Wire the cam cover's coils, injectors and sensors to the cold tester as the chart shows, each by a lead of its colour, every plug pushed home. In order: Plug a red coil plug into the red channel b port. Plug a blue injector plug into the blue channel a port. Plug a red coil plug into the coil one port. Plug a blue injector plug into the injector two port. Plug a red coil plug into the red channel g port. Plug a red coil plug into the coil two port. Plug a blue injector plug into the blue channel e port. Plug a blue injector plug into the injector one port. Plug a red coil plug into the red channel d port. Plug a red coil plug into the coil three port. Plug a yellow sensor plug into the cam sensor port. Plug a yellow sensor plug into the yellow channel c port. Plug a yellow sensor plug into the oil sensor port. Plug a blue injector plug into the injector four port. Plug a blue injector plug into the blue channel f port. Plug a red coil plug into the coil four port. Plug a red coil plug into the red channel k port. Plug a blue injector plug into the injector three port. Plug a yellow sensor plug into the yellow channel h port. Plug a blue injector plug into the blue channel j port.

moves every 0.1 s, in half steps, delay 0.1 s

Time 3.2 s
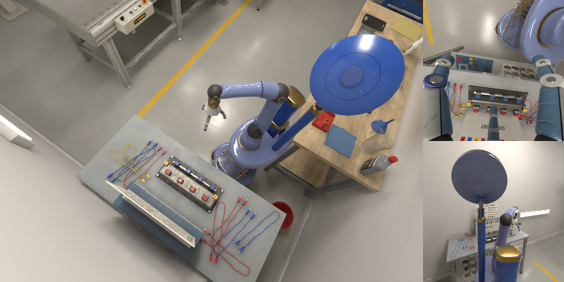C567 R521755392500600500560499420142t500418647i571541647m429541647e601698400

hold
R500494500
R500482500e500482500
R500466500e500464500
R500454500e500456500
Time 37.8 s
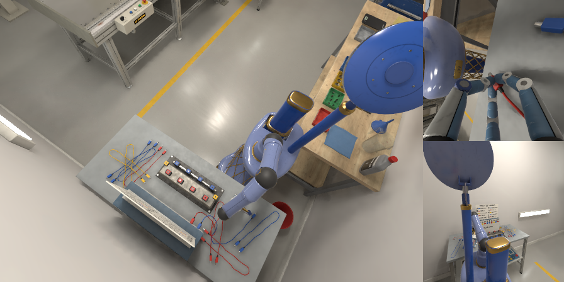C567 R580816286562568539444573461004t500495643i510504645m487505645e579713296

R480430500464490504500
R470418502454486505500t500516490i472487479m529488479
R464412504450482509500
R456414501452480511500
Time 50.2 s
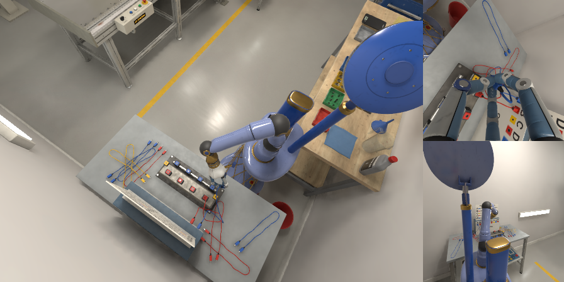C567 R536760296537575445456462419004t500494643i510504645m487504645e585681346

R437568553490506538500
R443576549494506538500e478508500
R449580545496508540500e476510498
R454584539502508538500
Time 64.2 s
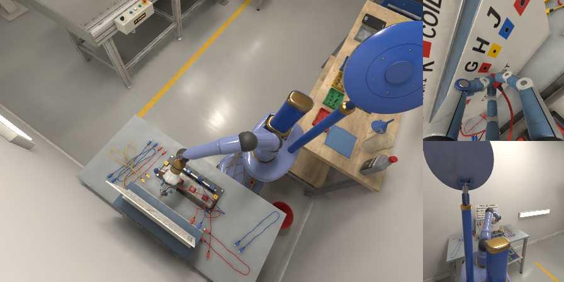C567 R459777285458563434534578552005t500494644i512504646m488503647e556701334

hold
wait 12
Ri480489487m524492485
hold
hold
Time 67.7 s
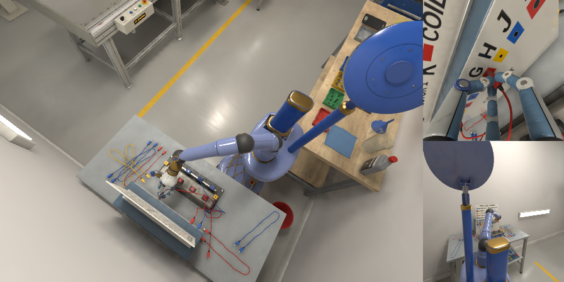C567 R456776282462563432532578554004t500494643i512504646m488503647e553704332

R490500482
R488502482t500508496i478489486
R488502482
R492502488m525488483
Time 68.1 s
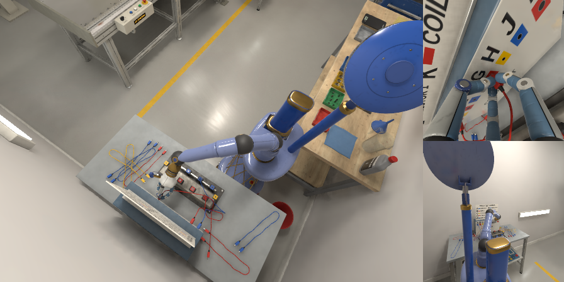C567 R455776280462563432532578554004t500496643i512505646m488505647e552706331

Rt500508495i478489486m524488485
Ri479489486
Rm523489485
Rt500507496i479489487
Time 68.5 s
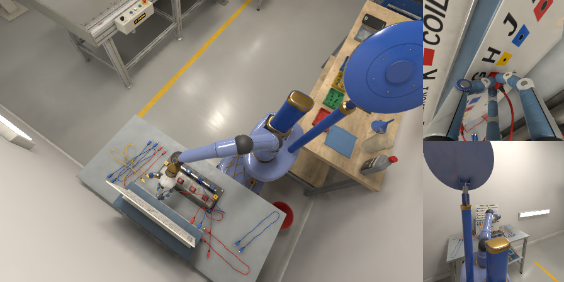C567 R455776279462563432532578554004t500496642i512506646m488505647e552706331

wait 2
R496502494t500506496i482490489m520490488
R498502496t500502499i493496497m508496497
R500502500t500499500i500501500m500501500
R502502502t500499500i501501500m499501500
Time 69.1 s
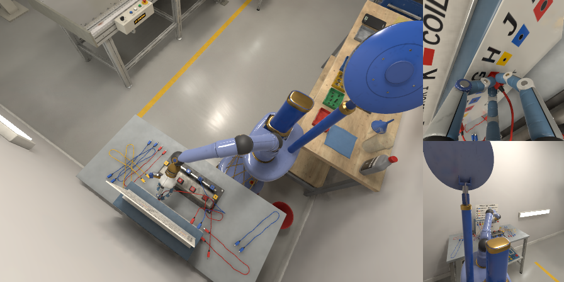C567 R455776279462563432532578554004t500496643i512506646m488505647e552706331

Rt500498500i501501500m499501500
R502500504t500498500i501501500m499501500
R506492512t500494500i504503499m496503499
R512482522t500484502i509507499m491507499
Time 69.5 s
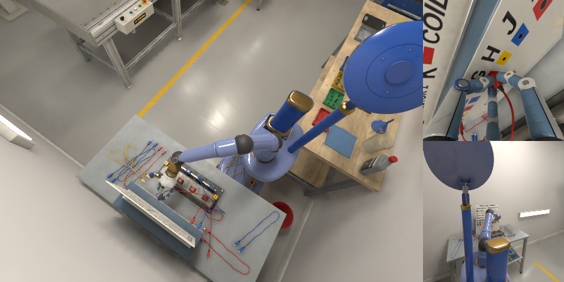C567 R455776280462563432531578554009t500493643i514507647m486506647e553705332

R518470532t500482503i510507500m490508499
R524464540t500485503
R531456550m496503500
R537448560i501501500m499501500
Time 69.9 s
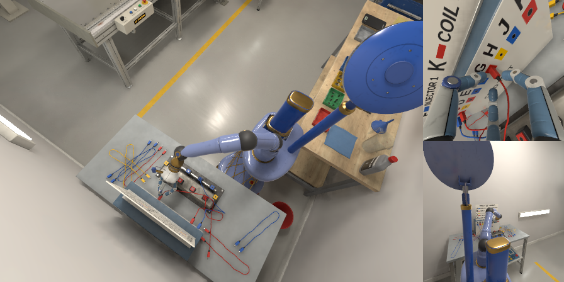C567 R459771287461562432531578554036t500476646i523513646m477513646e557700335

R541444567
R543446569t500499500
R541450565
R535456556
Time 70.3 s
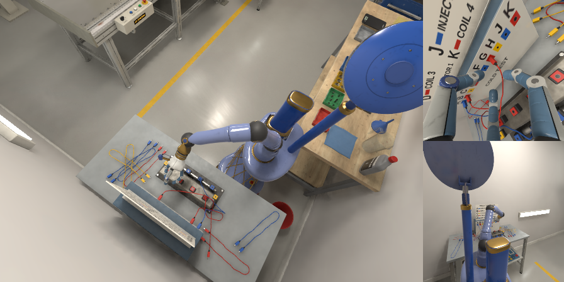C567 R468759301461562432531578554040t500473646i524514646m476514646e567690343

R520474534
R506492510
hold
hold
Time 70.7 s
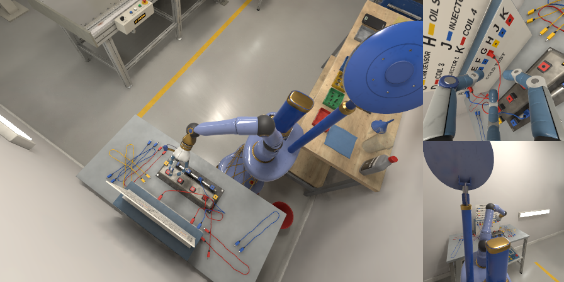C567 R473753308462562432531578554040t500472646i524514646m476514646e572686346

hold
B500493500
B500481500
R496502504500500498500 B500472500
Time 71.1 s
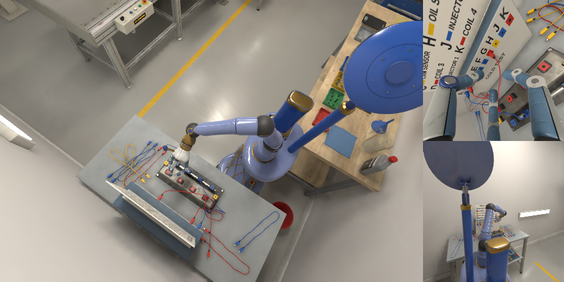C567 R472753309462563432531578554040t500472646i524514646m476514646e571686347

B500470500
R502498498 B500475500
B500486500
hold
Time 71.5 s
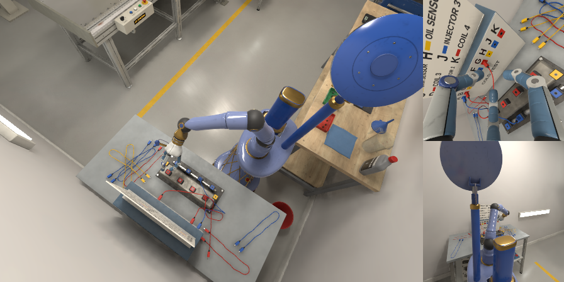C567 R462754315462563432532578554040t500472646i524514646m476514646e561686353

hold
hold
hold
hold
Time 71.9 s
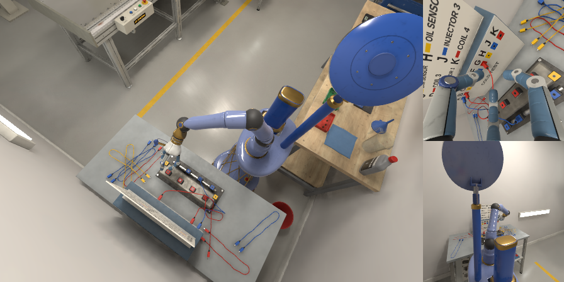C567 R461753316462563432532578554040t500472646i524514646m476514646e560686354

hold
hold
R522512472502498498500
R547522443506498494500
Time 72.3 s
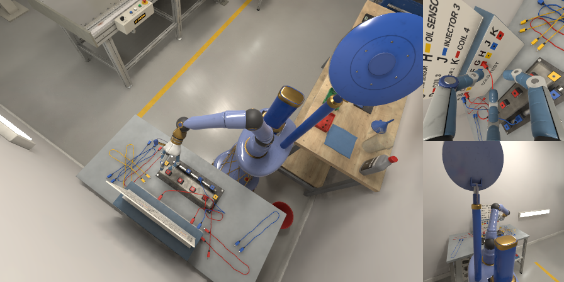C567 R461753316462563432532578554040t500472646i524514646m476514646e560686354

R565522429508498492500
R573518427510496492500
R577514429510496492500
R581510431512496492500
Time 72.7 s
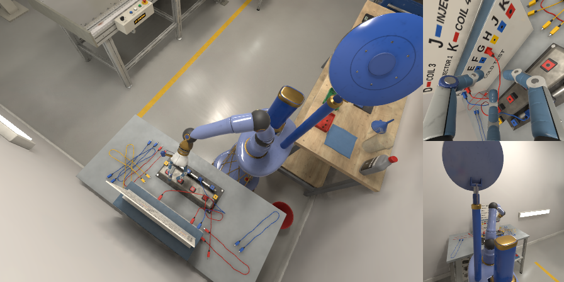C567 R474758302467568435534573559040t500472646i524514646m476514646e568683351

R583506431512494494500
R583502433512494494500
R585500435512496494500
R585500435512496494500
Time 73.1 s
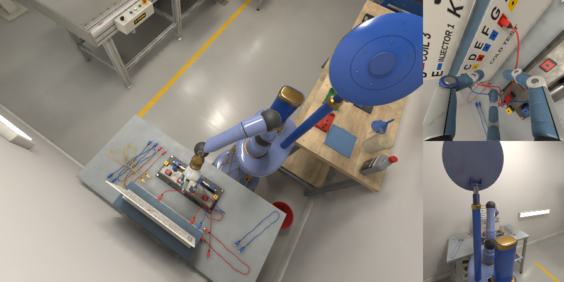C567 R492760287472575440535566566040t500472646i524514646m476514646e578680351

R585500433512494494500
R585500433512494496500
R585502431510494498500
R581506427510494498500
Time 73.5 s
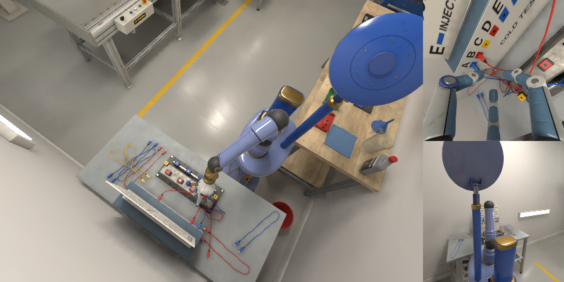C567 R511761273477581446535558573040t500472646i524514646m476514646e585678350

R575512423512492498500
R569516421512492500500
R563524417510492502500
R553530413508492504500
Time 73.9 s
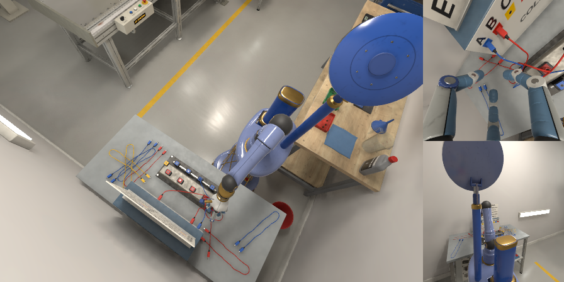C567 R528763257480586453531551580040t500472646i524514646m476514646e588679344

R537540410508490504500
R521548410506490504500
R503556410502490506500
R491562414500488508500
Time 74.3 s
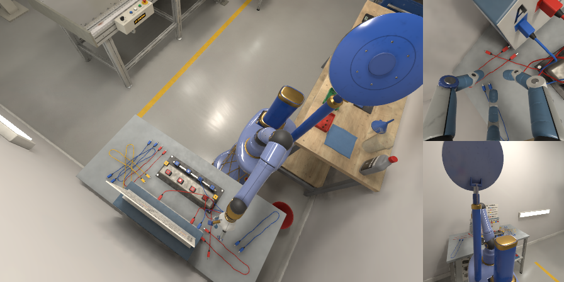C567 R536772237480588457524547585040t500472646i524514646m476514646e588686327

R483568420498488508500
R477572430496488506500
R471582448494488504500
R466592466492488504500
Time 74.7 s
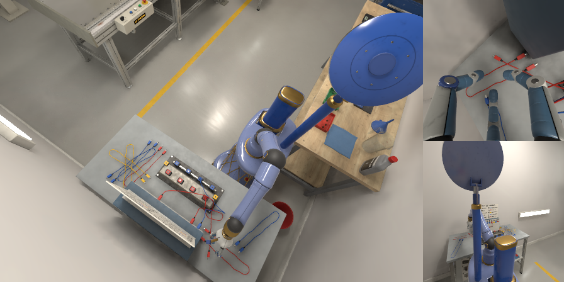C567 R533786219479588456514547587040t500472646i524514646m476514646e583699311

R470594480492490504500
R476588488492490504500
R484572490
R488552494
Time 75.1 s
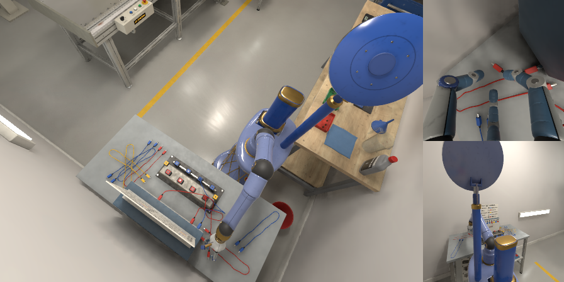C567 R528806213481585451506551586040t500472646i524514646m476514646e573710303

R494528498
R498508500498500500500
R500500502
hold
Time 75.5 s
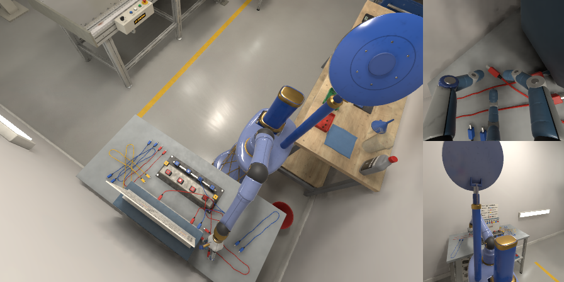C567 R527814212481584450505552585040t500472646i524514646m476514646e570715301

R498500498t500502500i498499500m502499500
R496510484t500505500i496498500m504498500
R494520474
R494530476498500502500t500505500i496498500m504498500
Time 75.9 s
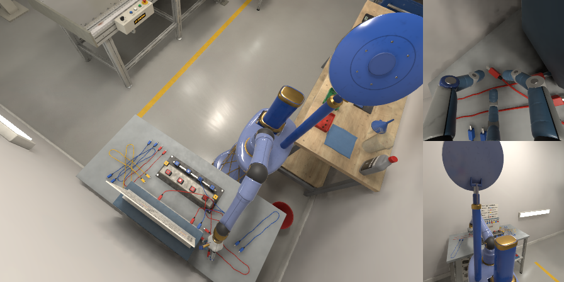C567 R526814210481584450505552585037t500474646i523513646m477513646e570716300

R496534488t500505500i496497500m504498500
R498532496i496497500m504498500
R498524500t500503499i496498499m504498499
R500514500t500509497i489493495m511494495
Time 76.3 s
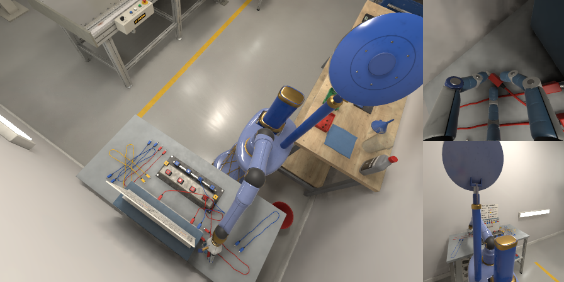C567 R525821207481584449504553585025t500480646i518511646m482510646e569723297

Rt500514493i483490490m516493492
Rt500511495i486492492m512495494
Rt500503499i495498498m504500499
Rt500500501i497499500m502502501
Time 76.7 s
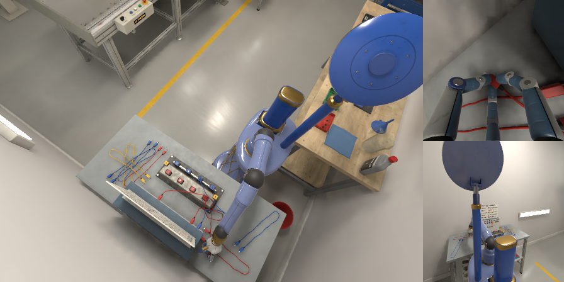C567 R525823207481584449505553585011t500487644i513507644m488504643e568723297

Rt500494504i492496500m509498500
Rt500491505i492497500m509500500
Rt500490506i492497500m511502500
Rt500491505i487498497m513504499
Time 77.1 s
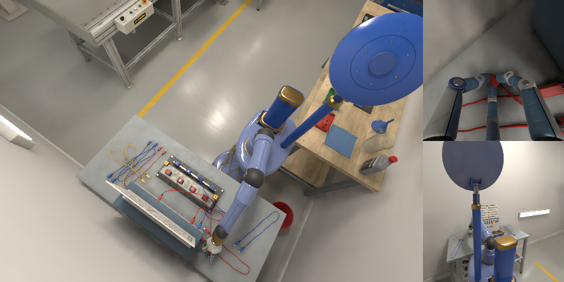C567 R525823207481584449505553585014t500483647i514506647m488503645e568723297

R500504500t500497501i487498496m514505497
Rt500504498
Rt500507496
hold
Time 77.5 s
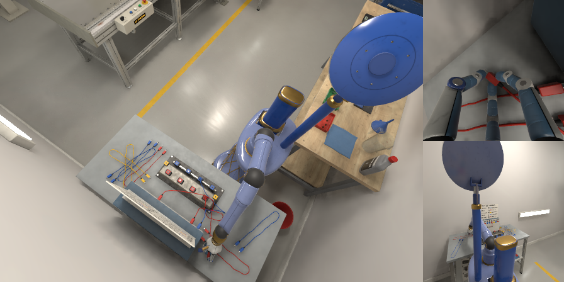C567 R525822207481584449504553585017t500476650i514505649m489503647e568723297

hold
hold
R498482498502498500500e496490508
R498458498502494502500
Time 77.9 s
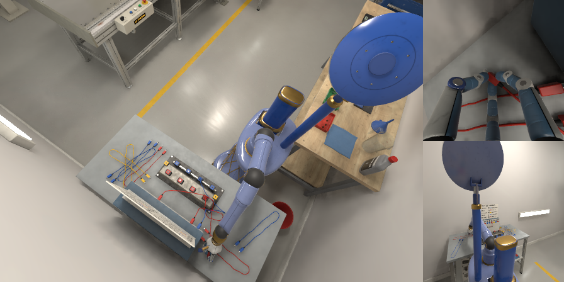C567 R525822207481584449504553585014t500482647i514505649m490504647e568723297

R498442500506486506500
R500438500512478508500
R500424498516466512500
R500410498516456516500
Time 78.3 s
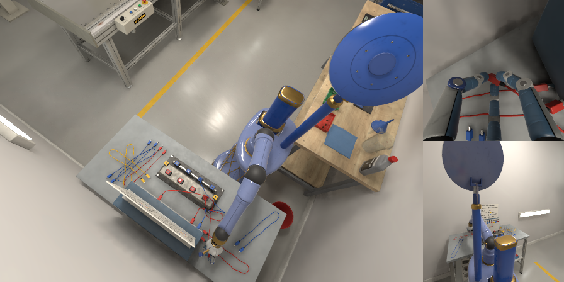C567 R525810207483586452490547588015t500482647i515506649m490508648e569718300

R498402502516450516500
R496398502514448514500
R496400506512448512500
R494400510510448512500
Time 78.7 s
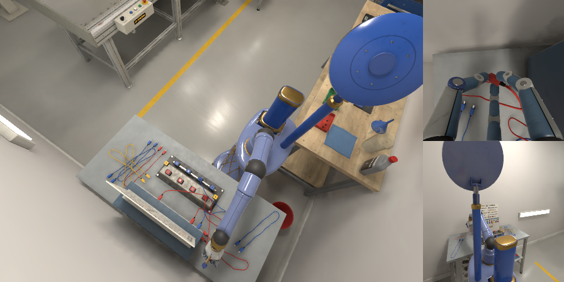C567 R525788207490589456453535581015t500482647i515506649m490508648e567712304

R494400514506446512500
R494402518502446512500
R496404526498446512500
R502408536496446514500
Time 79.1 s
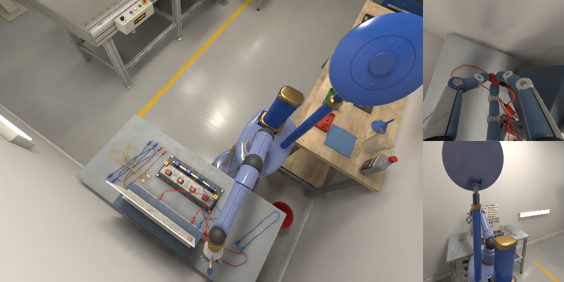C567 R524767211498590456422526557015t500482647i514506649m490508648e564709309

R513422554494446514500
R523440568492448514500
R531462582490450518500
R535484590486450520500
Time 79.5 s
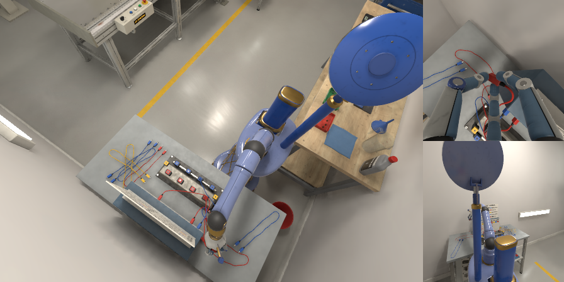C567 R527752224505587452404517521015t500482647i514506649m490508648e563698322

R523496596486450520500
R503500598484452522500
R479504596482454524500
R459506592482456526500
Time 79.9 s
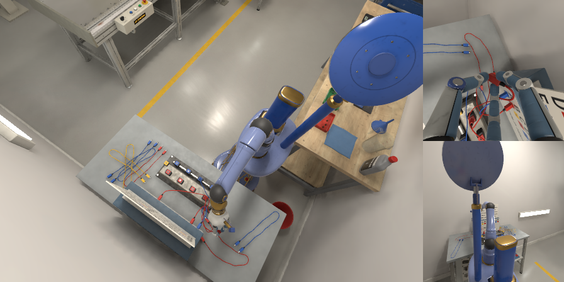C567 R531751244509582444401500484015t500482647i514506649m490508648e569685343

R441510583482458530500
R433512577482460532500
R435518577480462534500
R441526577480464536500
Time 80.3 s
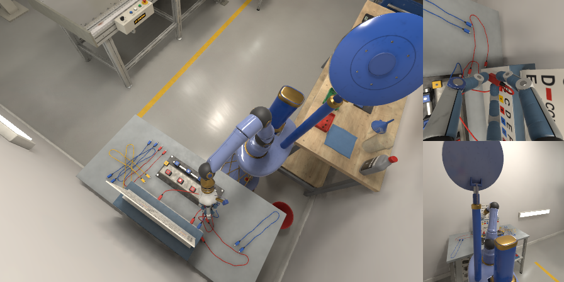C567 R518753261510575435414473456016t500482647i514506649m490508648e568682355

R447532579480468538500e475506550
R451540579482470540500e475510552
R459548580481472544500
R467554578483472546500
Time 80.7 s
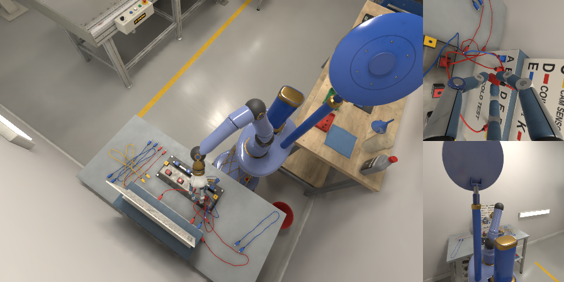C567 R507761278506567426438444445016t500482647i515506649m490509648e563684365

R471560576483474546500
R475564570485478546500
R479564556487482544500
R486562540492486538500
